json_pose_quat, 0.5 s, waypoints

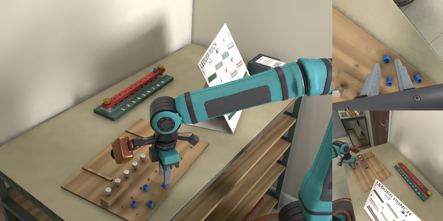R 414 321 57, 0 0 -100, -86 52 0, 28. Base. Camera -143 1001 878, 53 -65 -55, -78 -63 0
{"arm": {"position": [0.414, 0.321, 0.057], "rotation": [0.003, -0.492, 0.870, 0.001], "gripper": 0.028}, "base": [0.000, 0.000, 0.000]}

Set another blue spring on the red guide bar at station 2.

{"arm": {"position": [0.416, 0.319, 0.030], "rotation": [0.002, -0.492, 0.870, 0.002]}}
